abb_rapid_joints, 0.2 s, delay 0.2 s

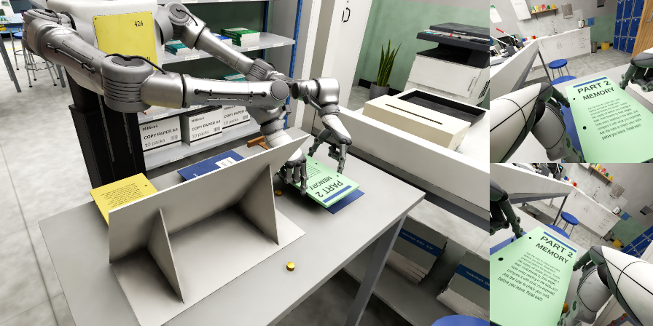R joints 82 24 -77 63 -130 71 -97, 763 13 56, 4 6 -100, 95 -32 2, 69, tips 9 -9 132, 17 105 136, 7 47 81, -11 43 72. L joints 51 35 -36 78 58 -60 32, 802 164 57, -8 -38 -92, -98 19 0, 71, tips 9 11 132, 16 -106 136, 6 -47 81, -11 -43 71. Torso joints 722. Base. Camera 1054 -636 565, -48 69 -55, 81 59 4
T_ROB_R: MoveAbsJ [82.2,23.7,-76.5,63.3,-130.4,71.3,-96.5], vmax, fine, tool0;
T_ROB_R: g_MoveTo 69.1;
T_ROB_R: Set_thumb [8.9,-9.4,132.4];
T_ROB_R: Set_index [16.8,104.6,136.2];
T_ROB_R: Set_middle [6.5,47.2,80.6];
T_ROB_R: Set_ring [-10.9,43.4,71.5];
T_ROB_L: MoveAbsJ [50.8,34.8,-36.1,77.8,57.9,-59.8,32.2], vmax, fine, tool0;
T_ROB_L: g_MoveTo 71.2;
T_ROB_L: Set_thumb [8.7,10.8,132.1];
T_ROB_L: Set_index [16.5,-106.0,135.5];
T_ROB_L: Set_middle [6.5,-47.2,80.6];
T_ROB_L: Set_ring [-10.9,-43.4,71.5];
Set_torso [721.8];
Set_base [0.0,0.0,0.0];

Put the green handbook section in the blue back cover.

T_ROB_R: MoveAbsJ [82.4,23.3,-76.4,63.0,-130.5,71.2,-96.3], vmax, fine, tool0;
T_ROB_R: g_MoveTo 65.4;
T_ROB_R: Set_thumb [9.6,-6.3,133.0];
T_ROB_R: Set_index [18.7,103.9,136.4];
T_ROB_R: Set_middle [6.3,46.9,81.1];
T_ROB_R: Set_ring [-10.3,43.1,71.3];
T_ROB_L: MoveAbsJ [50.7,34.5,-36.1,78.1,58.0,-59.6,32.4], vmax, fine, tool0;
T_ROB_L: g_MoveTo 56.6;
T_ROB_L: Set_thumb [9.7,5.3,133.9];
T_ROB_L: Set_index [21.1,-97.6,137.1];
T_ROB_L: Set_middle [6.2,-46.9,81.1];
T_ROB_L: Set_ring [-10.3,-43.2,71.3];
Set_base [-0.2,0.0,0.0];
